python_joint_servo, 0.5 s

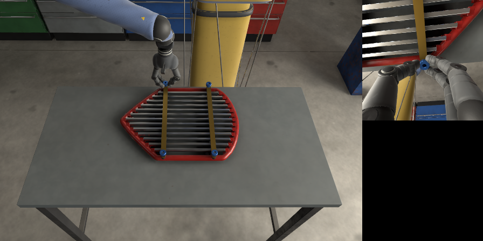R joints 77 57 -125 139 -62 -39 -97, 349 -296 920, 1 0 -100, -15 -99 0, 9, tips 0 -16 176, 15 16 178, -15 16 178. Torso joints 932. Base. Camera 1266 -232 1881, -59 1 -81, -1 100 1
arm.servo_j([1.352, 0.998, -2.185, 2.425, -1.079, -0.674, -1.697])
arm.gripper.move(0.009)
arm.move_thumb(0.000, -0.016, 0.176)
arm.move_index(0.015, 0.016, 0.178)
arm.move_middle(-0.015, 0.016, 0.178)
torso.move(0.932)
base.move(0.000, 0.000, 0.000)

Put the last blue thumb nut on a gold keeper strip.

arm.servo_j([1.351, 1.001, -2.185, 2.425, -1.076, -0.673, -1.705])
arm.gripper.move(0.015)
arm.move_thumb(0.000, -0.019, 0.176)
arm.move_index(0.015, 0.020, 0.178)
arm.move_middle(-0.015, 0.019, 0.178)
